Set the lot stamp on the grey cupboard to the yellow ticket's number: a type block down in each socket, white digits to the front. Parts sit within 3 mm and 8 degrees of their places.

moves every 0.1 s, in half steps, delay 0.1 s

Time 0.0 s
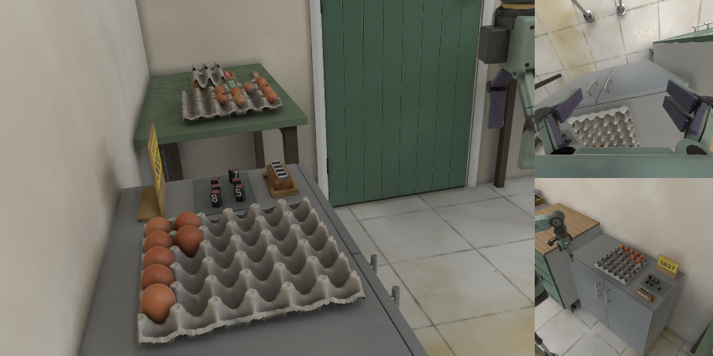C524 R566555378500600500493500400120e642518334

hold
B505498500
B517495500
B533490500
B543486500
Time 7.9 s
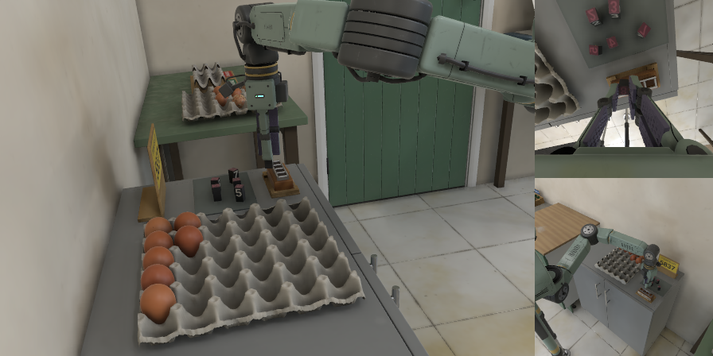C524 R494587477499600500508500600016e532523395

R519508510500464500500
R508512506500484500500
R501510502
R500504500500500497500
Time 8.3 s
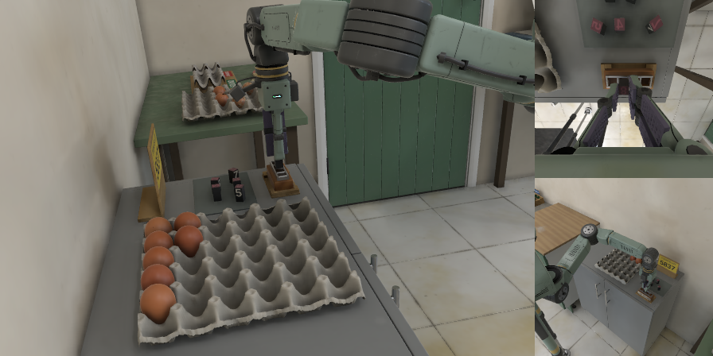C524 R497588479499600500484500599016e532523395

hold
hold
R500502500
R500504500
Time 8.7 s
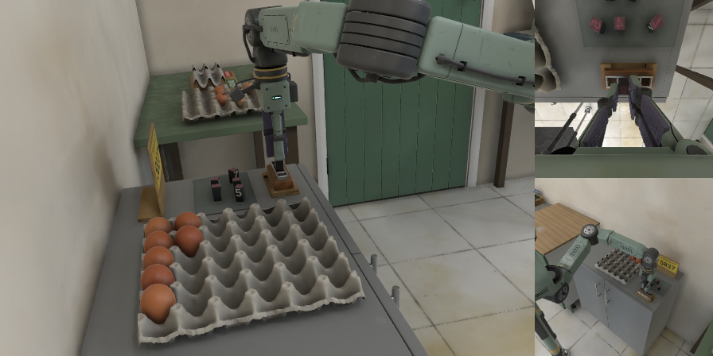C524 R497589479501600500485500599016e531523395

R502508499
R502510499
R500512500
R498510501
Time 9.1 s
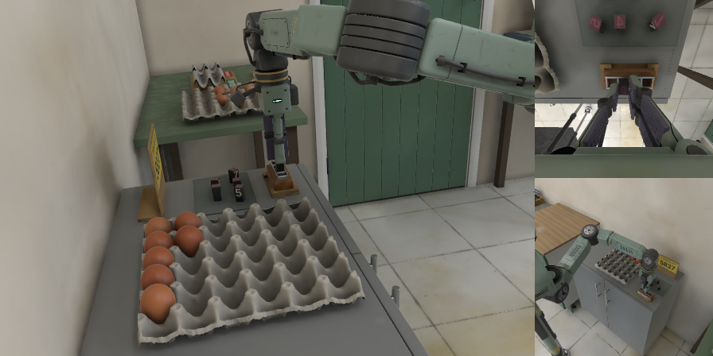C524 R498590478501600500485500599016e531524395

R500510500
R500506500
hold
R500500500
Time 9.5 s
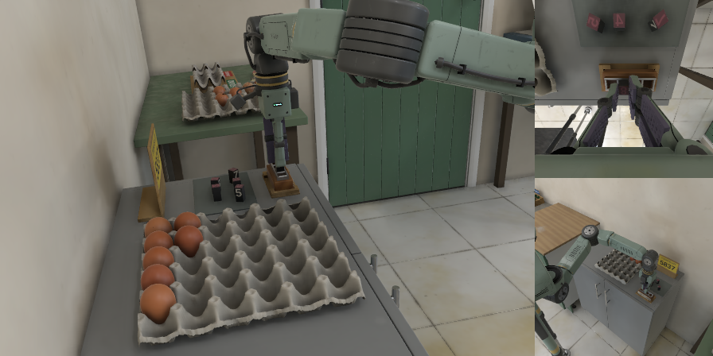C524 R498592479501600500485500599016e531525395

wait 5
R500500500500500500505
hold
hold
hold
hold
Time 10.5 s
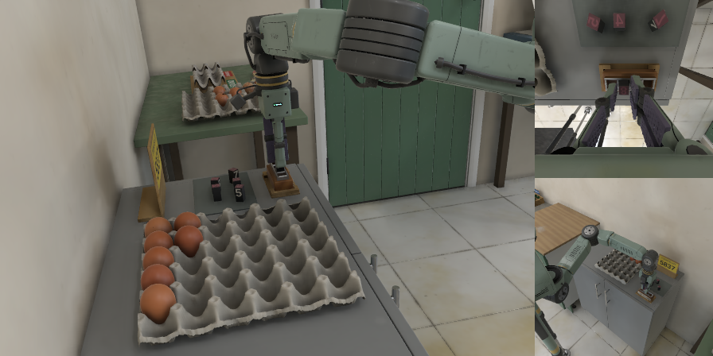C524 R498592479501600500485500599021e531525395

hold
R500486500
R500474500500502500500
R497474497501514502500
R495484497500532500500
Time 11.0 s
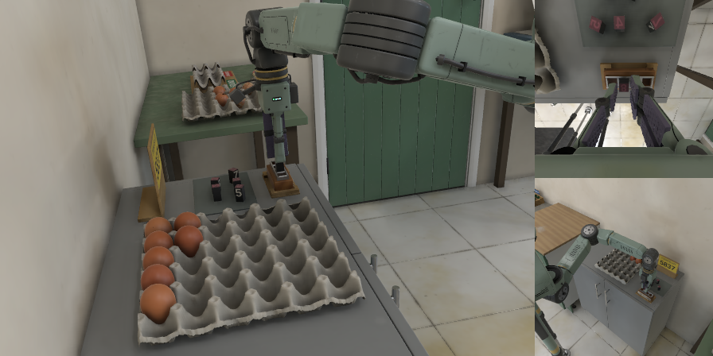C524 R497588479500600500486500599021e531524395

R491494492500556500500
R486500491500574500500
R482500489500582500500
R482500489500584500500
